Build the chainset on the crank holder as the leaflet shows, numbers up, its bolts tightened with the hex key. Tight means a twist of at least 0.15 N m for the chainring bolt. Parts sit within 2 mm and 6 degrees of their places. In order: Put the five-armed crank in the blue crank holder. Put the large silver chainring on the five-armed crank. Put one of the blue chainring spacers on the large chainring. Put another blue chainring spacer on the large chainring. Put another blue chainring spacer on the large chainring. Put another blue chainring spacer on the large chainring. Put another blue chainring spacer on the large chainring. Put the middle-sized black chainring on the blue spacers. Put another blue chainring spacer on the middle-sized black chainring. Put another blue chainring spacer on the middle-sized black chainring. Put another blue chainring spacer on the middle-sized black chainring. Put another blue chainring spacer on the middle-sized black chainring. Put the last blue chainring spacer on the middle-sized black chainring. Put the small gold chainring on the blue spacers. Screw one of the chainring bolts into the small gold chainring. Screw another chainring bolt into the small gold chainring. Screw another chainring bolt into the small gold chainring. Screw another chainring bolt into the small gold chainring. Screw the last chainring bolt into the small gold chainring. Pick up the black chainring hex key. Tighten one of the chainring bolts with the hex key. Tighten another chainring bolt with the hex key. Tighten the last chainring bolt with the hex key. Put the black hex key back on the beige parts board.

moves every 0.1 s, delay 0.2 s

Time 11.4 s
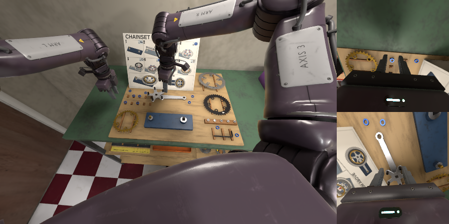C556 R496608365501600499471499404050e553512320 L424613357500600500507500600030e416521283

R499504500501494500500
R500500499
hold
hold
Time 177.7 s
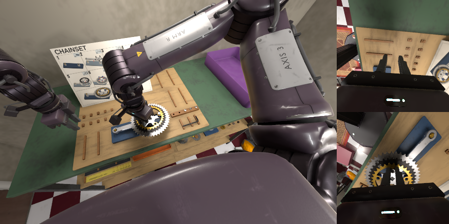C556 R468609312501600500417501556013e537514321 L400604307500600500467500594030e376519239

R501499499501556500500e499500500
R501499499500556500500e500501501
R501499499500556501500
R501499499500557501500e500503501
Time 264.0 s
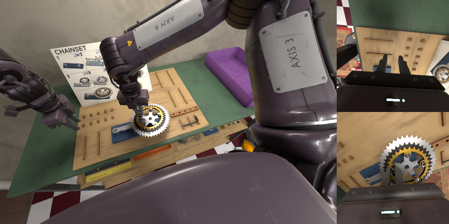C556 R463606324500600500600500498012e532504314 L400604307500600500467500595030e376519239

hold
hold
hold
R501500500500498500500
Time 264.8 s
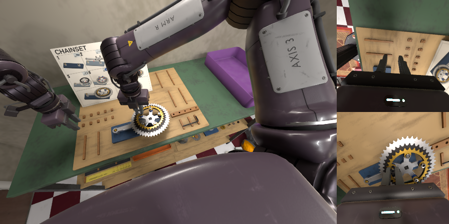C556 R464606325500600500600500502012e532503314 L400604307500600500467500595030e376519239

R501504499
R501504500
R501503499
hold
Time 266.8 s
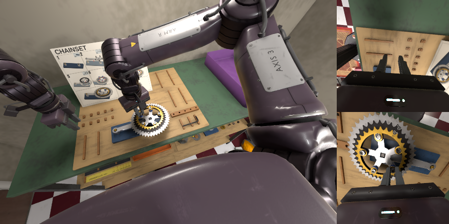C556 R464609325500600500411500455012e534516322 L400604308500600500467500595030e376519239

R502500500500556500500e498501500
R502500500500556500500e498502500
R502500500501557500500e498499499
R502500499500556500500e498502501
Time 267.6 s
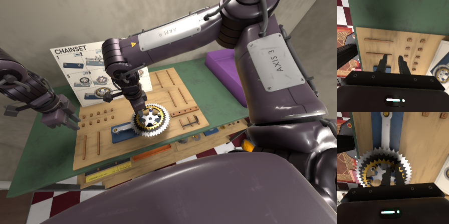C556 R464609325500600500461500592012e535516322 L400604307500600500467500594030e376519239

R502500499500557500500e497500499
R502500499500557500500
R502500498500552500510e499510504
R502500499500532500507
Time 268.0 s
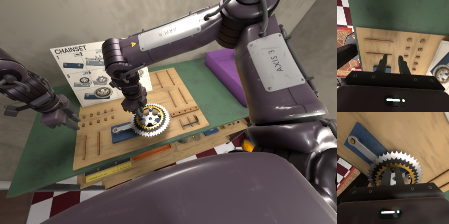C556 R464609325500600500546500589012e535516322 L400604307500600500467500594030e376519239

R502500499500511500500
hold
R501499499500496500500
R500499499500475500500
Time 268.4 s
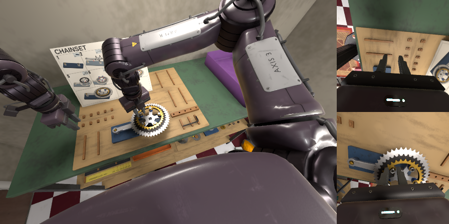C556 R464609325500600500577500564022e535518323 L400604307500600500467500594030e376519239

R500500499500454500500e496489495
R501500499500445500500
R502499499500444500500
R502499499500444500500e495486491
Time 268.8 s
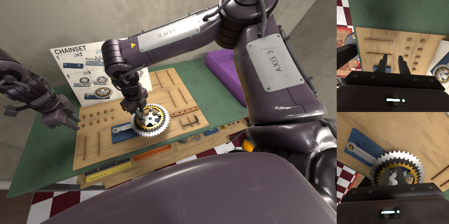C556 R464610325500600500528500596019e534515321 L400604307500600500467500595030e376519239

R501499500500444500500
R501499500500444500500
R501499499500443500500e494486490
R501499499500443500500
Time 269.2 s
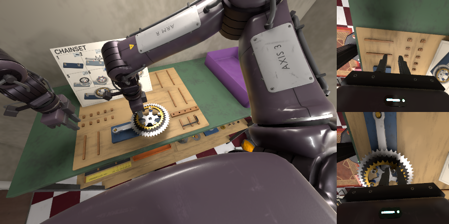C556 R464609325501600500445500583019e533508317 L400604307500600500467500594030e376519239

R501499499500444500500
R501499500500444500500e493487488
R501499500500444500500
R501499499500444500500e492487487
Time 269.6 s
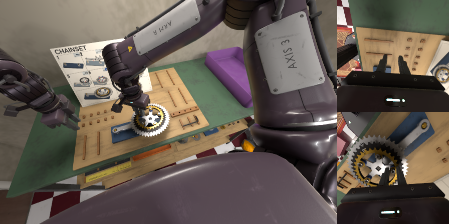C556 R464609325501600500402501522019e531504314 L400604307500600500467500594030e376519239

R502500499500444500500e494492491
R502500500500444501500e497496496
R501499500499444501500e499500499
R501499500500444500500e499502501
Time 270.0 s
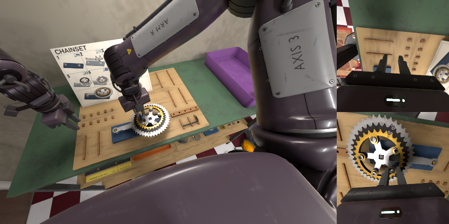C556 R464609325501600501421501439019e528498308 L400604307500600500467500594030e376519240

R501499499500444500500e498501500
R501499499500444500500e498501500
R501499499500443500500e499502502
R501500499500443500500e499503503
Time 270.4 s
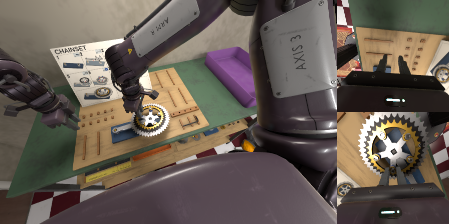C556 R464609325500600500495500400019e528497307 L400604307500600500467500595030e376519239

R502500500500444500500e498501500
R502499500500444500500e498500498
R501499499500444500500e498501500
R501500498500444500500
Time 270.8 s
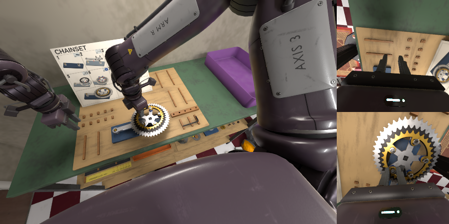C556 R464609325500600500574500432019e528497307 L400604307500600500467500594030e376519239

R501500499500448500490
R501499499500468500500
R501499499500489500500
hold
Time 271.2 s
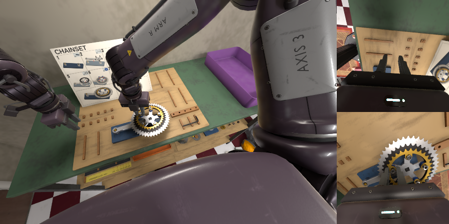C556 R464609325500600500600500505019e526495305 L400604307500600500467500595030e376519239

R502499500
hold
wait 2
R501499500500524500500
R501499500500549500500
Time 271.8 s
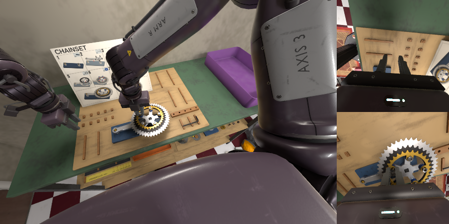C556 R464609325500600500600500509013e526495304 L400604307500600500467500595030e376519240

R501499500500556501500
R502499500500556501500
R502499500500556500500
R502499499500556500500
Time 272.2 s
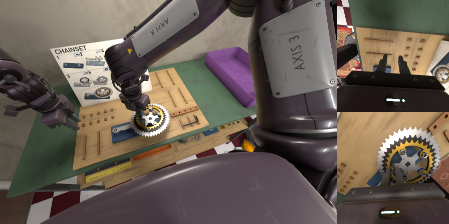C556 R464609325500600500588500452013e528499309 L400604308500600500467500594030e376519239

R501499499501556500500
R501499499500556500500
R501499499500556500500
R501499499500556500500e502514509
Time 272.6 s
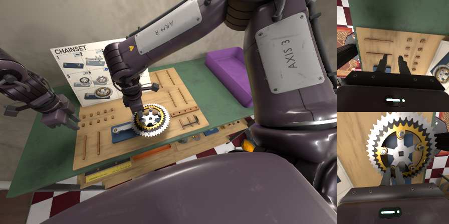C556 R464609325500600500520500402012e532505315 L400604307500600500467500594030e376519239

R502499499500557501500
R501499499500556501500
R501499499500556500500
R501499499500556500500e499512505
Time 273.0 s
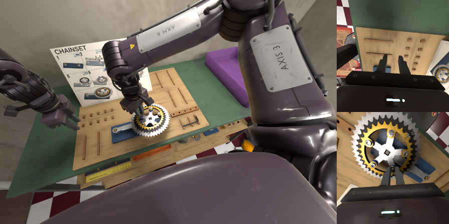C556 R464609325500600500438500422012e534512319 L400604307500600500467500594030e376519239

R501499499500556500500e498504501
R501499499500556500500e498502501
R501499499500556500500e497499499
R501499499500556500500e498501500
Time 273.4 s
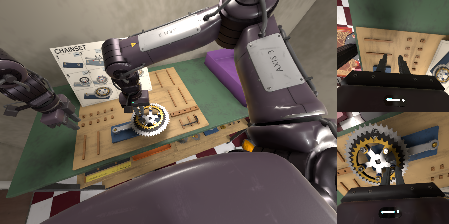C556 R464609325500600500400500497012e535516322 L400604307500600500467500595030e376519239

R501499499500557500500e498501500
R501499499500557500500e498500500
R501499499500556500500e498499499
R501499499500556500500e499501500
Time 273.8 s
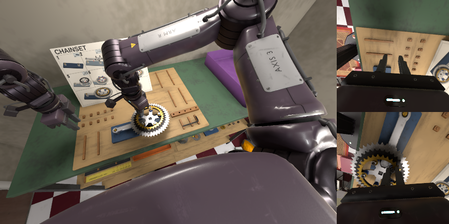C556 R464610325501600500434500575012e534516322 L400604307500600500467500594030e376519239

R501499499500556500500e499502501
R501499499500556501500e500503501
R501499499500556501500e500501500
R501499499500553500510
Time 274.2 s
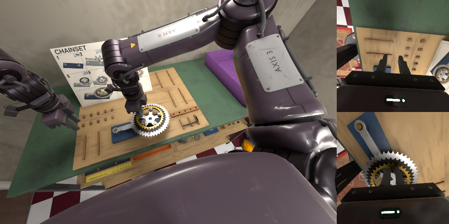C556 R464610325501600500514500599012e534516322 L400604307500600500467500595030e376519239

R501499499500533500506
hold
R501500499500501500500
R501500499500496500500
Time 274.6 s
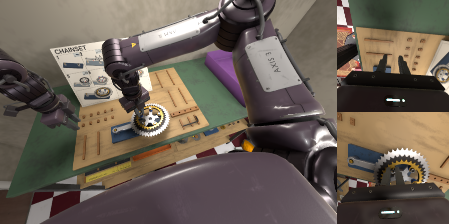C556 R464609325500600500576500565018e535518323 L400604307500600500467500595030e376519239

R502500499500476500500e497492496
R502499499500454500500
R502499499500445500500
R502499499500444500500e495487492
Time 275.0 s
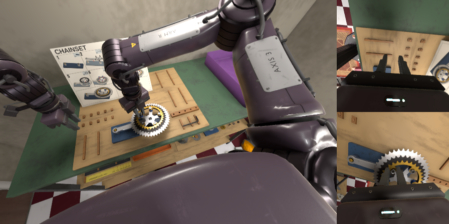C556 R464610325500600499565500576018e534516322 L400604307500600500467500594030e376519239

R501499500500444500500
R501499500500444500500
R501499500500443501500e494486490
R501499499500443501500
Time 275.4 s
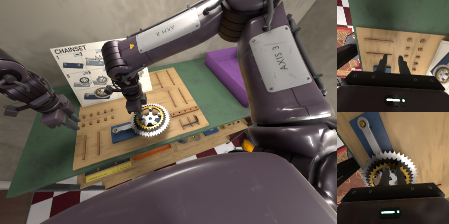C556 R464609325501600500485500599018e533510318 L400604307500600500467500594030e376519239

R502499499500444500500
R502500499500444500500e492487488
R501499499500444500500
R501499500501444501500
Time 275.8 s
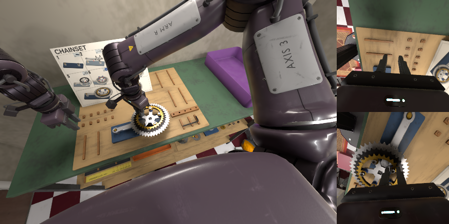C556 R464609325501600500415501552018e531504314 L400604307500600500467500594030e376519239

R501499499500444501500
R501499499500444500500e494494493
R501499500500444500500e496498498
R501500500500444500500e499502502
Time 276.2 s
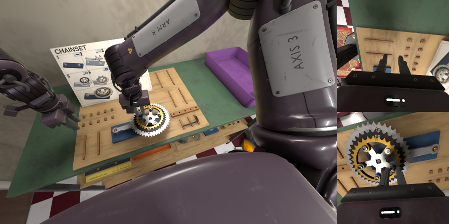C556 R464609325500600500409500458018e528498308 L400604307500600500467500594030e376519239

R502500500500444500500e499502501
R502499499500444500500e499501500
R501499499500443500500e499501501
R501499499500443500500e498501500
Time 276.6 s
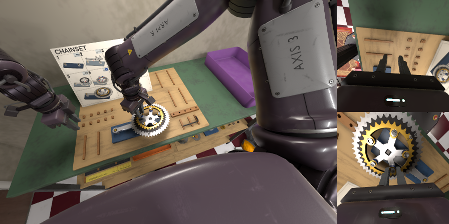C556 R464610325500600500463500407018e528498308 L400604307500600500467500594030e376519239

R501499499500444500500e498500499
R501499499500444500500e499501500
R501500499500444500500e499503503
R502500499500444500500
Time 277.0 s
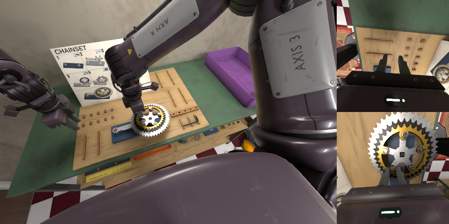C556 R464609325500600500548500412018e528497307 L400604307500600500467500595030e376519239

R502499500500444500500
R501499499500447500491
R501499499500468500500
R502499499500490500500
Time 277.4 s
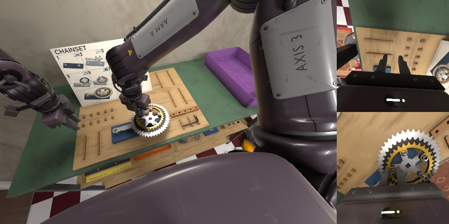C556 R464610325500600500600500490018e525495304 L400604307500600500467500594030e376519239

hold
hold
R501500500500500500500
hold
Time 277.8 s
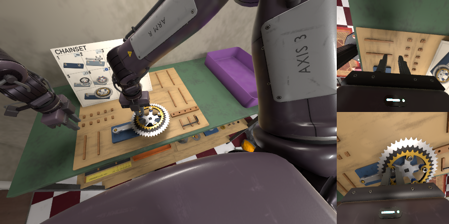C556 R464610325500600500600500509012e525494303 L400604308500600500467500594030e376519240

R501500500500500500497
R501500500500500500497
R501500500500500500497
R501500500500500500497
R501500500500504500497
R501500500500525500497
R501500500500546500497
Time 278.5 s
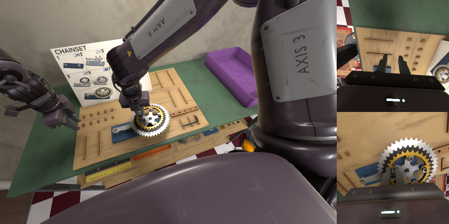C556 R464610325500600500600500509012e525494303 L400604308500600500467500594030e376519240

R501500500500554501497
R501500500501556501497
R502500500500557500505
R502500500500557500500
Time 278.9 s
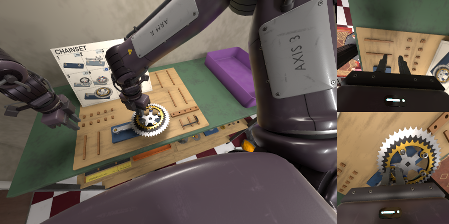C556 R464610325500600500588500453012e528498308 L400604308500600500467500594030e376519240

R502500500500556500500
R502500499500556500500
R502500499500556500500
R502500499500556500500e502514509
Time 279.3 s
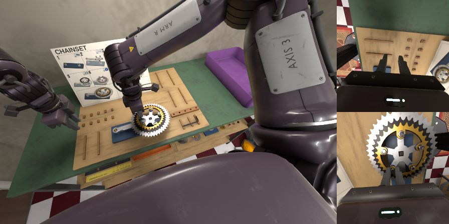C556 R464610325500600500520500402012e532504314 L400604308500600500467500594030e376519240

R502500499500556500500
R502500499500557500500
R502500499500557500500
R501500498500556500500e500513506
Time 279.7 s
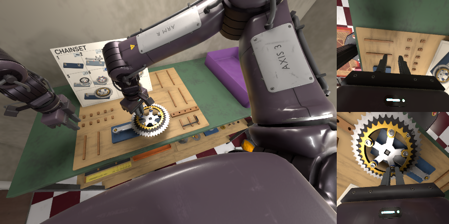C556 R464610325500600500438500421012e534511319 L400604307500600500467500594030e376519239

R501500498500556500500
R501500498500556500500e498505502
R501500498500556500500e497498499
R501500498500556500500e498499499
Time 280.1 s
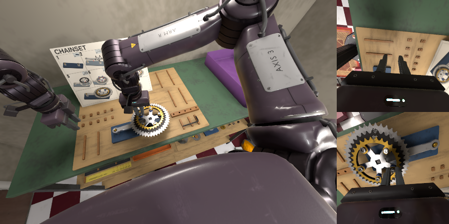C556 R464609325500600501400500497012e535517322 L400604307500600500467500594030e376519239

R501500498500556501500e499502500
R501500499500556501500e499502501
R501500499500556500500e498502501
R500500499500556500500e498503501
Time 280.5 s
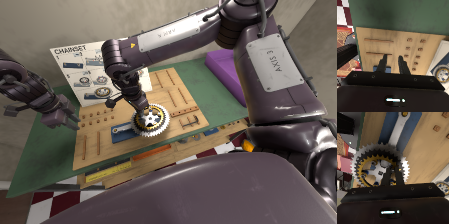C556 R464609325500600500442500582012e534516322 L400604307500600500467500594030e376518239

R500500499500557501500e498500499
R500500499500557501500e499501500
R500500500500556501500
R500500500500552501510e500504502
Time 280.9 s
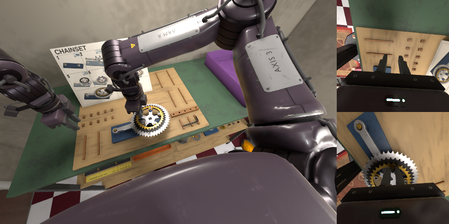C556 R464610325501600500515500599012e534516322 L400604307500600500467500594030e376519239

R500500500500532500506
R501500500500511500500
hold
hold
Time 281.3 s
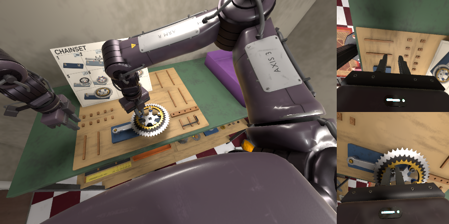C556 R464610325501600500575500566012e534517322 L400604307500600500467500595030e376519239

hold
R502499499500496500500e498497498
R501499499500476500500e497492496
R501499499500454500500
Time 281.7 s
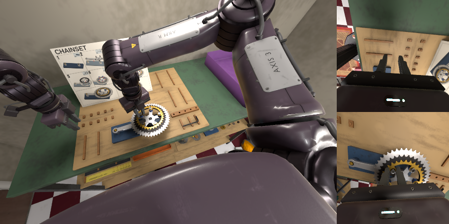C556 R464610325500600500577500564018e535518322 L400604307500600500467500594030e376519239

R501499499500445500500e496487493
R501499499500444501500
R501499499500443500500e495486491
R501500499500443500500
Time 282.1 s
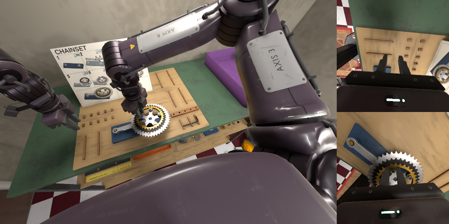C556 R464610325500600500518500598018e533511319 L400604307500600500467500595030e376519239

R501499500500444500500e493486489
R502499500500444500500
R502499499500444500500
R501499499500444501500e492487488
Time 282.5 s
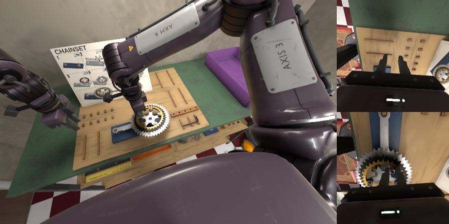C556 R464610325501600500436501577018e531505314 L400604307500600500467500594030e376519239

R501500500500444501500
R501500499500444500500
R502499499500444500500e494494493
R502499499500444500500e498498498
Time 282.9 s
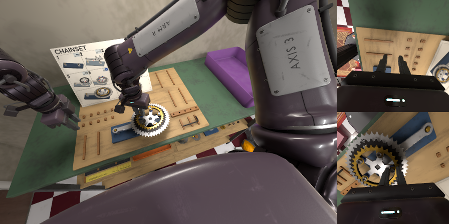C556 R464610325500600500401500511018e529500310 L400604307500600500467500595030e376519239

R501499499500444500500e498500499
R501500500500443501500e498501499
R501499500500444501500e499501501
R502499499500444500500e500503503
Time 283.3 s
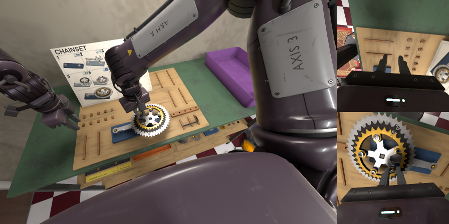C556 R464610325500600500428501431018e527498308 L400604307500600500467500594030e376519239

R501500499500444500500e498502501
R501500500500444500500e498501500
R501499500500444500500e498502501
R501499499500443500500e498501500
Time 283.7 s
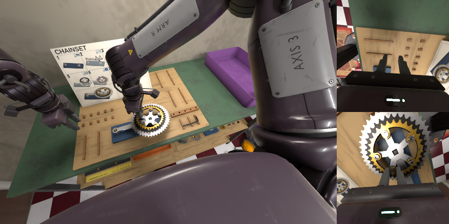C556 R464610325500600500517500401018e528498308 L400604307500600500467500595030e376519239

R501499499500443500500e498501500
R502499499500444500500e499502501
R501499499500444500500
R501500499500448500491
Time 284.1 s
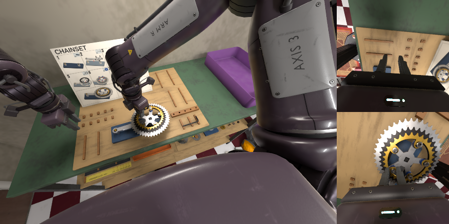C556 R464610325500600500587500450018e528498308 L400604307500600500467500594030e376519239

R501500499500468500500
R501499499500489500500
hold
hold
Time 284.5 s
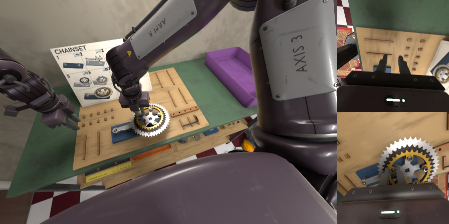C556 R464610325500600500600500508013e526495305 L400604307500600500467500595030e376519239

R502499500500501500497
R502499500500500500497
R501499500500500500497
R501499499500500501497
R501499499500500501497
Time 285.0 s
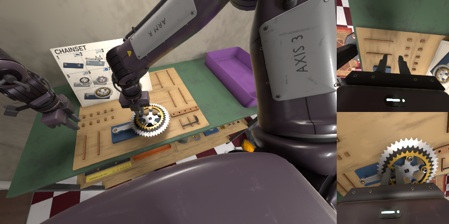C556 R464610325500600500600500509012e526495305 L400604307500600500467500595030e376519239

R501499499500500500500
R501499499500504500500
R501499499500524500497
R501500499500546500497
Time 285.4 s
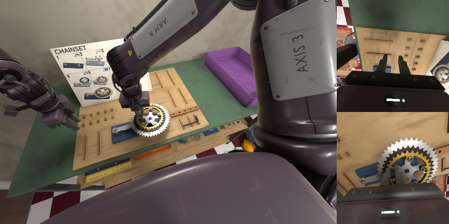C556 R464610325500600500600500509012e526495305 L400604307500600500467500595030e376519239

R501500499500555500500
R501500499500556500500
R502500499500556500497
R502500499500556501500
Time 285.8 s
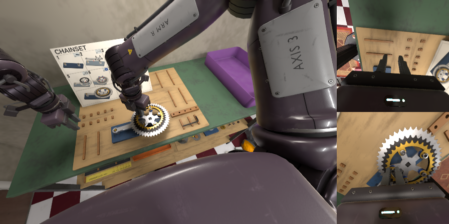C556 R464610325500600500588500453012e528499309 L400604307500600500467500594030e376519239

R501500499500557501500
R501500499500556500500
R501500499500556500500e501513509
R502500499500556500500
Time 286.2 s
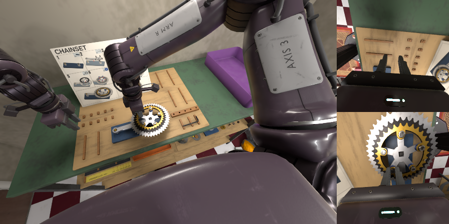C556 R464610325500600500520500402012e532506315 L400604307500600500467500594030e376519239

R502500499500556500497
R502500499500557500500
R502500499500556500497
R501500499500556500497e500513506
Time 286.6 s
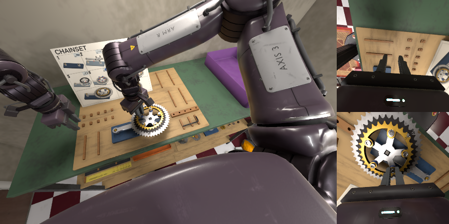C556 R464610325500600500430500429012e534514321 L400604307500600500467500594030e376519239

R501500499500556500500e499504501
R501500499500556500497e499502500
R501500499501557500500e498499499
R501500499500557500500e498502501
